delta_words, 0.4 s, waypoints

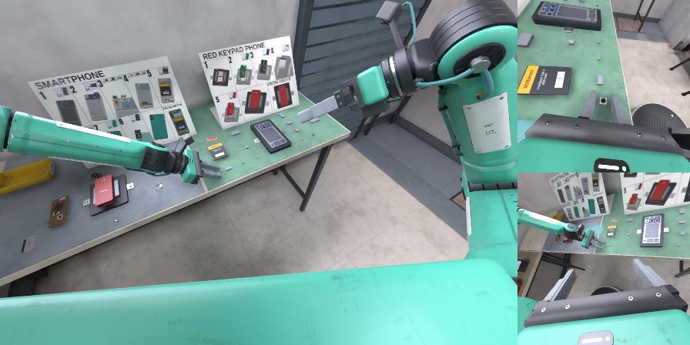R 123 224 334, -68 67 30, 62 31 72, 110. L -152 530 414, 73 64 25, 32 0 -95, 27. Base. Camera 1388, 0 79 61, 100 0 0

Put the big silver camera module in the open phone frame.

R right 0 L tipleft 1 close 3 B500500500
